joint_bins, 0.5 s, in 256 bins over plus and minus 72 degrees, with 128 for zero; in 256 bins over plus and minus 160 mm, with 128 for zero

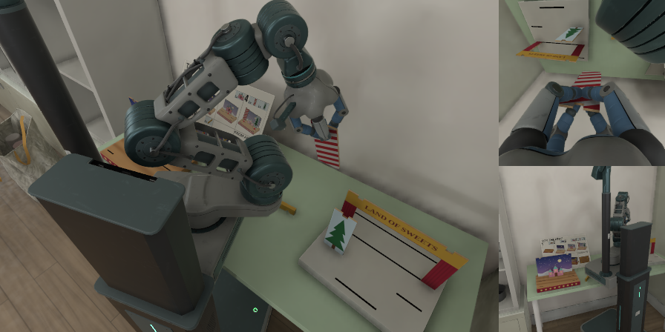R joints 70 -16 -64 127 6 90 -82, 193 -273 403, 27 -38 -88, 91 40 11, 5, tips 0 -11 156, 11 0 156, 0 12 156, -12 0 156. Torso joints 572. Base. Camera -351 -286 809, 67 23 -71, 33 -94 0

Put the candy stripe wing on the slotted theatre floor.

80 142 118 123 128 143 158 0 128 127 129 128 127 128 128 128 128 128 127 129 128 128 128 128
